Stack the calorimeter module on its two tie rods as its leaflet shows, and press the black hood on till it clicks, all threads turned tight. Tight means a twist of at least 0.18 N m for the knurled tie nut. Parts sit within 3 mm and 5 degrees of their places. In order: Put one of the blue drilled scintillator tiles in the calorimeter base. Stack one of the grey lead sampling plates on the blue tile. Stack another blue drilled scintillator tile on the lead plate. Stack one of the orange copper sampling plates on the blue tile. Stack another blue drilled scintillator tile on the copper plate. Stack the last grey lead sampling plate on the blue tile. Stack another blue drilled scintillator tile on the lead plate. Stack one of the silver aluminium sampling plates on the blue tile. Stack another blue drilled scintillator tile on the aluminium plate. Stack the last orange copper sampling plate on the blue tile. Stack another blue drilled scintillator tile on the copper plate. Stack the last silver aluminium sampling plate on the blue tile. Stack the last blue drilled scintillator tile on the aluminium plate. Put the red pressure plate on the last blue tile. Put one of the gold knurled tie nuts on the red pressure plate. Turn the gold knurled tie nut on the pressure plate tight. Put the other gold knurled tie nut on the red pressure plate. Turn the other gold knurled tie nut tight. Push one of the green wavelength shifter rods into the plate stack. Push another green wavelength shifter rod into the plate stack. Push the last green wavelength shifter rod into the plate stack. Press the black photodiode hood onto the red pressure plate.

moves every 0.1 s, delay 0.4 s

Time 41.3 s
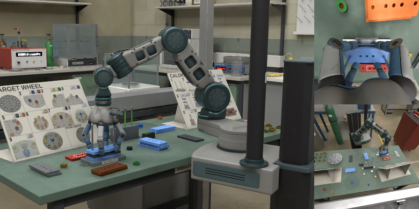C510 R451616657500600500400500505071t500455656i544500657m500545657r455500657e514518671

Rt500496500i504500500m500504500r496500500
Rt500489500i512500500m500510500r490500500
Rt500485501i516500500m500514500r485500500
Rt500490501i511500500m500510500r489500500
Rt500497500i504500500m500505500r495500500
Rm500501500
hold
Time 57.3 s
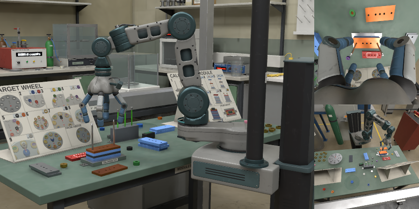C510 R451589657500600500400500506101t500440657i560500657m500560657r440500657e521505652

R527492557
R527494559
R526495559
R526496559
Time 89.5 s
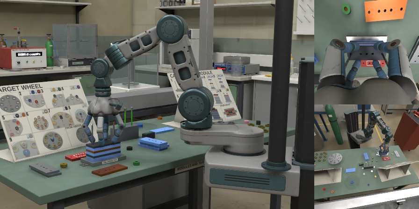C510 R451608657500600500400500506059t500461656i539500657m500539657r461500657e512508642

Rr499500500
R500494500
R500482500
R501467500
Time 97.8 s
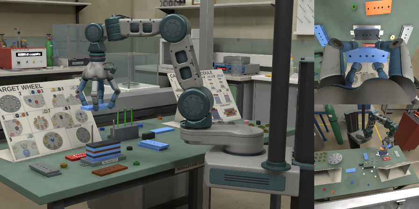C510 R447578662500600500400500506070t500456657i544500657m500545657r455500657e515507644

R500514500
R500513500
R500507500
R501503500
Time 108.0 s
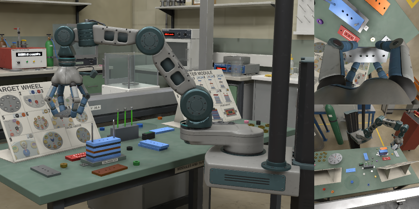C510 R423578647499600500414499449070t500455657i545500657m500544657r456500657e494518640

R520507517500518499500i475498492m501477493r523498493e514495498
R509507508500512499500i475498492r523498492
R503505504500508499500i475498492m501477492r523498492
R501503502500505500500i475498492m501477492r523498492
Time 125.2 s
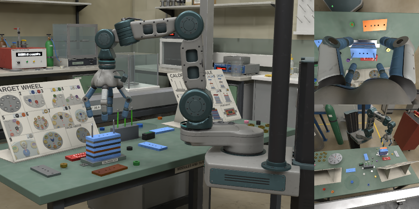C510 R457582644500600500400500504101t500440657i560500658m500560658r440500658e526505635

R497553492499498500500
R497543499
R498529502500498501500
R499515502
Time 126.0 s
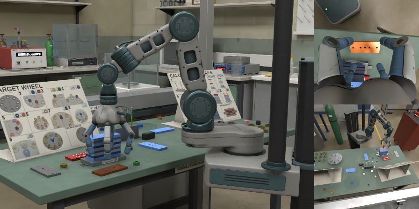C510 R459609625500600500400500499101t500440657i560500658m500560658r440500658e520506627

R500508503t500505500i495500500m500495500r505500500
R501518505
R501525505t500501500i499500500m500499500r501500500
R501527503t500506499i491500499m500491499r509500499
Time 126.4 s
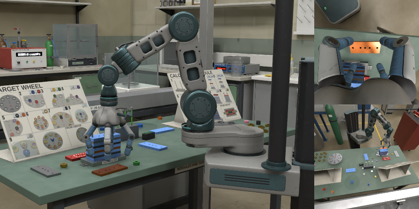C510 R459610625500600500400500498101t500440657i560500658m500560658r440500658e520506627

R501522502t500501500i499500500m500499500r501500500
R500515501499500500500
R500507500
R500502500500500500500
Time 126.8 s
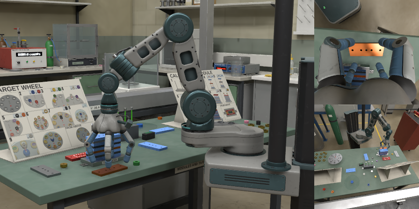C510 R459618627500600500400500498093t500444657i556500658m500556658r444500658e516507628

hold
hold
hold
Rt500505500i495500500m500495500r505500500
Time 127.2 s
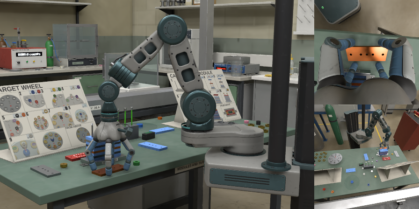C510 R459624627500600500400500498090t500446657i555500658m500555658r445500658e511508628

hold
Rt500505500i495500500m500495500r505500500
Rt500505500i495500500m500495500r506500500
Rt500505500i495500500m500495500r506500500
Rt500505500i494500500m500494500r506500500
Rt500505500i494500500m500494500r506500500
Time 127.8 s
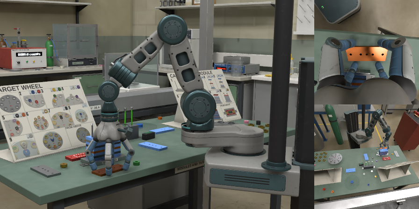C510 R459624627500600500400500498084t500449658i552500658m500552658r448500658e511508628

Rt500499500i499500500m500498500r501500500
Rt500506499i491500498m500491498r510500498
hold
Ri491500498
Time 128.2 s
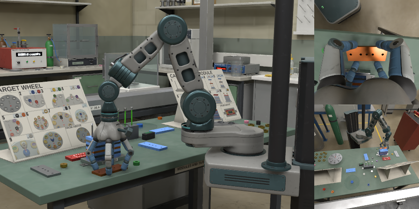C510 R459624627500600500400500498073t500454658i547500658m500547658r454500658e511508628

Rt500506499i491500498m500492498r509500498
Rt500506499i491500498m500492498r509500498
Rt500507498i491500498m500492498r509500497
Ri490500498m500490498r510500498
R500502500t500507498i489500497m500489497r511500497
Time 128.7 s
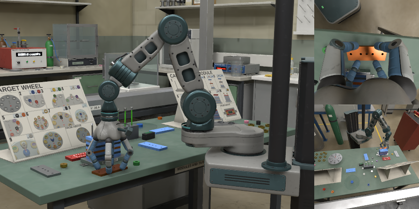C510 R459623627500600500400500498062t500458657i540500657m500540657r460500657e511508628

R500501500t500508498i487500497m500488497r513500497
R500499500t500509498i486500496m500487496r514500496
R501492500i485500496m500485496r515500496
R502481499500501500500t500510497i483500495m500484495r517500495
R504466499
R507451499500501500500t500512496i481500494m500482494r519500493
R507440502500502500500t500513496i480500493m500480493r520500493
R504436507500502500500i479500492r521500492
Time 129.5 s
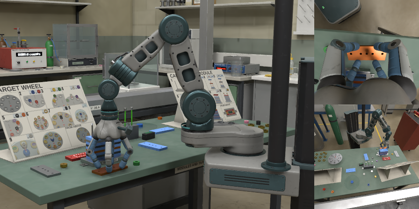C510 R460621627500600500400500498059t500461657i539500657m500539657r461500657e512508628

R498439517500502500500t500514495i477500492m500478492r523500491e520498503
R492445529500502499500t500515495i476500491m500477491r524500491e507500506
R486455541500502499500t500516494i475500490m500476490r525500490
R480467550500502500500t500517494i474500490m500474490r526500489
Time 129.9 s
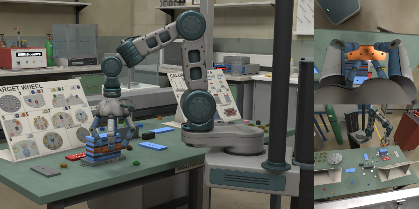C510 R462600627499600500400499501059t500461657i539500657m500539657r461500657e526505628

R475478554500502500500t500518494i473500489m500473489r527500489
R472487552500502500500i471500488m500472488r529500488
R474494543t500519493i470500488m500471488r530500487
R480499530t500520492i469500487m500470487r531500486
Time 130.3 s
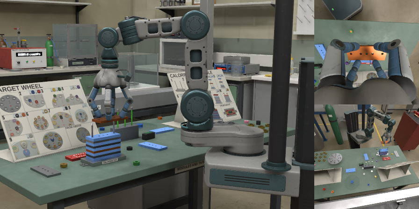C510 R459580638500600500400500503059t500461657i539500657m500539657r461500657e530505631

R488501517501501501500
R494502507
R498502502
R500500500500500500500
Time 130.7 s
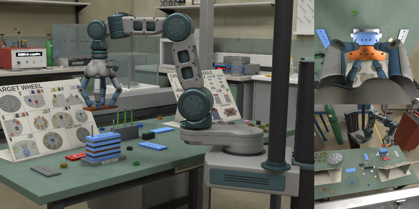C510 R447574661501600499400501505059t500461657i539500657m500539657r461500657e518506641

R500499500
hold
hold
R507503493
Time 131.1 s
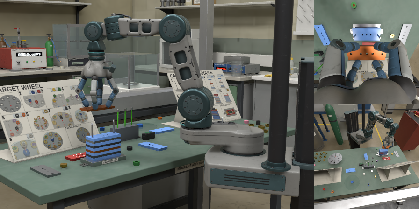C510 R445575664500600500400500506059t500461657i539500657m500539657r461500657e514508644

R513508486
R515514484
R513517487
R508517493
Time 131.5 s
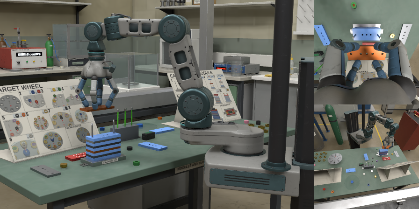C510 R445576664500600500400500506059t500461657i539500657m500539657r461500657e514508644

R503514497
R501513500
R500511500
R500506500
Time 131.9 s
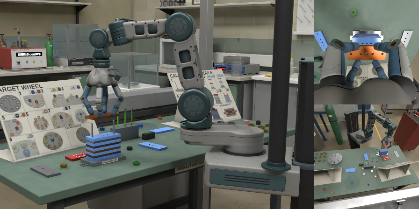C510 R450582658500600500400500506059t500461657i539500657m500539657r461500657e519506641

hold
hold
hold
R500506500
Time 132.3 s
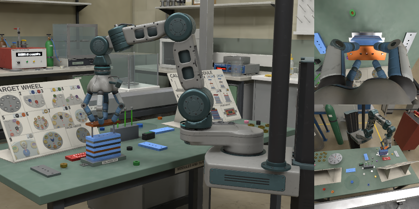C510 R451588658500600500400500506059t500461657i539500657m500539657r461500657e519506640

R500513500
R500518500
R501518500
R501514500
R500509500
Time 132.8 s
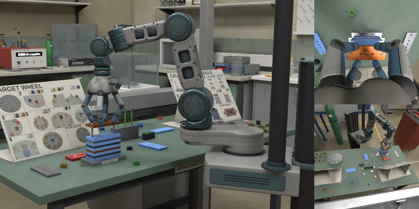C510 R451590657500600500400500506059t500461657i539500657m500539657r461500657e518506640

hold
R500500500
hold
hold
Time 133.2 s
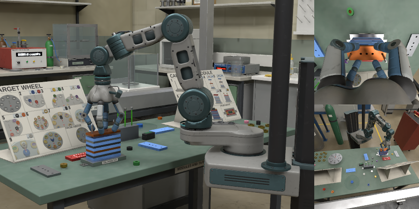C510 R451597657500600500400500506059t500461657i539500657m500539657r461500657e516507641

R501500500t500517494i473500489m500474489r527500489
Rt500503499i491500497m500491497r509500497
Rt500486500i512500500m500513500r487500500
R500500500t500480501i520500501m500521501r479500501
Rt500480501i522500501m500523501r477500501
Rt500491500i513500500m500513500r487500500
Rt500498500i504500500m500504500
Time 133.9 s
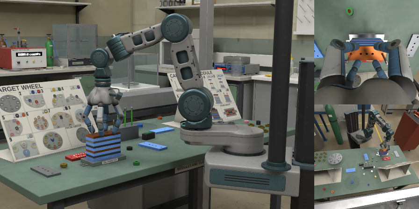C510 R451599657500600500400500506060t500460657i539500657m500539657r461500657e516507641

hold
R500494500r501500500
R500483500r501500500
R500474500
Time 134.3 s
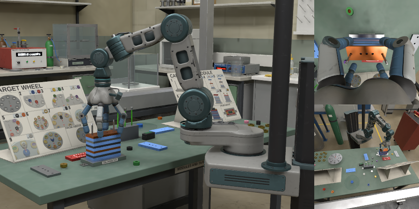C510 R451599657500600500400500506101t500440657i560500658m500560657r440500658e516507641

R500470501
R503474503500504500500
R509481507500510500500
R520486516500516500500
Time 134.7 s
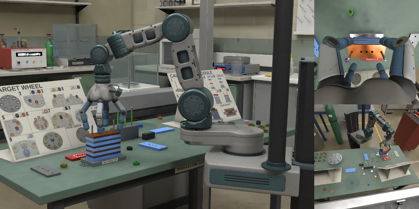C510 R451594657500600500400500506100t500441658i559500658m500560658r440500658e517507641

R534488528500521499500
R544490537500525499500
R546492540500528500500
R542497539500530500500
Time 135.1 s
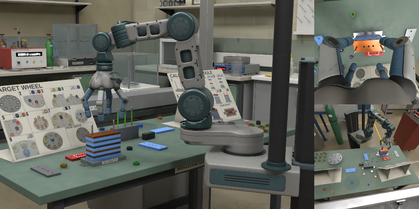C510 R453584659499600500401499516100t500441658i559500658m500560658r441500658e521506640

R536504537500531499500
R530514536500531499500
R527523536500531499500
R527532536500530500500
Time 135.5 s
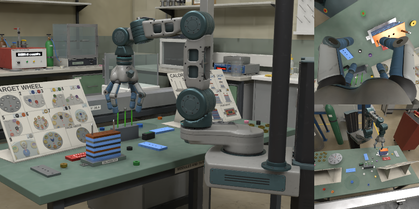C510 R471580675499600500414499551100t500441658i559500658m500560658r441500658e533505640

R528538536500529500500
R528541534500528500500
R526542530501527500500
R520536522501523500500
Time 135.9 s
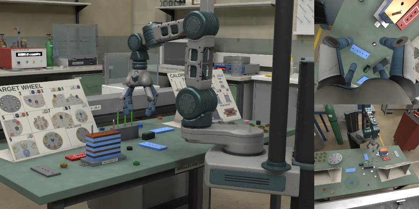C510 R484587690500600500446500584100t500441658i559500658m500560658r441500658e536505642

R511524512501518500500
R504513504501511500500
hold
hold
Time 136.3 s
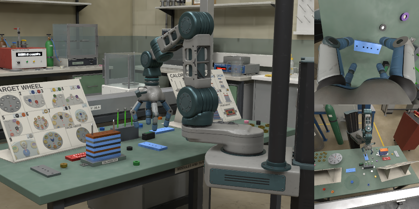C510 R496605703500600499484501599100t500441658i559500658m500560658r441500658e533505651

hold
hold
R498509501t500504500i496500500m500495500r504500500
R496518502t500506499i491500499m500491499r509500499
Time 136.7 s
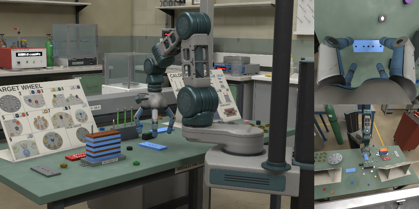C510 R498610705500600500498500600100t500441658i559500658m500560658r441500658e531505655

R496525502t500504500i496500500m500496500r504500500
R497527501t500508500i488500499m500489499r512500499
R499523500t500500501i502500500m500501500r499500500
R499515500t500498500i503500500m500503500
R500507500
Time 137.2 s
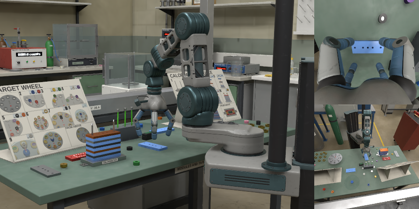C510 R497613706500600500498500600093t500444657i556500658m500556657r444500657e529505657

hold
hold
hold
Rt500505500i495500500m500495500r505500500
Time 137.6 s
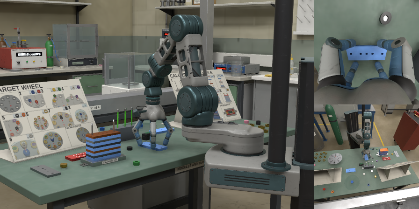C510 R496623706500600500498500600087t500447658i553500657m500552657r448500657e525507663

hold
Rt500505500i495500500m500495500
Rt500505500i495500500m500495500r505500500
Rt500505500i495500500m500495500r505500500
Rt500505500i495500500m500495500r505500500
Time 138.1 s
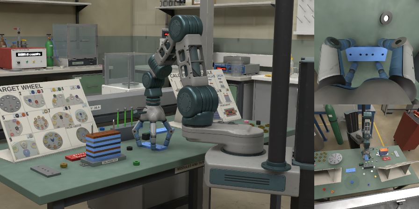C510 R496624706500600500498500600086t500448657i553500657m500553657r448500657e525507664

Rt500505500i495500500m500495500r505500500
Rt500499500i495500500m500495500r499500500
Rt500503499i495500499m500495499r505500499
Rt500506498i492500498m500493498r509500498
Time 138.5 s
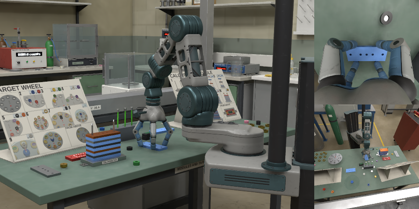C510 R496624706500600500498500600075t500453657i547500658m500547657r453500657e525507664

Rt500506499i493500498
Rr507500499
hold
Rt500505499i492500499m500492499r508500499
Rt500506499i491500498m500491499r509500498
R500501500t500507499i490500498m500490498r511500498
R500500500t500507499i490500498m500490498r511500498
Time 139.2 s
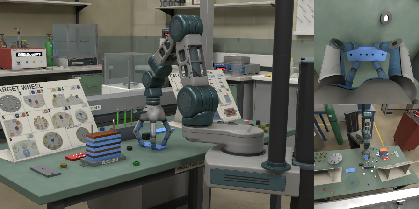C510 R496623706500600500498500600066t500457657i542500657m500542656r457500657e525507663

R500499500t500507498i488500497m500489497r511500497
R499492500500498500500t500508498i487500497m500488497r512500497
R499481499500495500500i486500496m500487496r513500496
R494468495500488500500t500509497i485500495m500485495r515500495
R486457488500479500500t500510497i483500495m500484495r516500495
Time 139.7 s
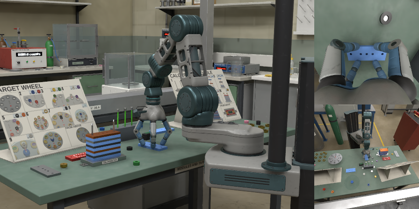C510 R496623706500600500498500600059t500461657i539500657m500539657r461500657e525507663

R477451481500472499500
R471449477500470499500t500512497i481500494m500482494r518500494
R467450475499469500500
R465452474499469500500
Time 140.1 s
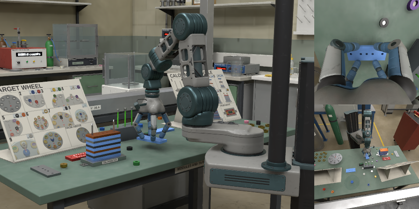C510 R495615705499600500489500599059t500461657i539500657m500539657r461500657e528506658

R462457472500469500500
R459462468500469500500
R456469464499470499500
R453477462499471499500
